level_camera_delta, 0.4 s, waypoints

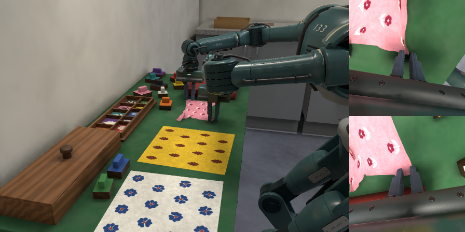R 66 477 1306, 0 100 -1, -97 0 24, 14. L 141 477 1086, 0 100 1, 97 0 -24, 12. Base. Camera 490, 0 40 92, 100 0 0

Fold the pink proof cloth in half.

R500503502501500500500 L520502486499500500499 B500500500
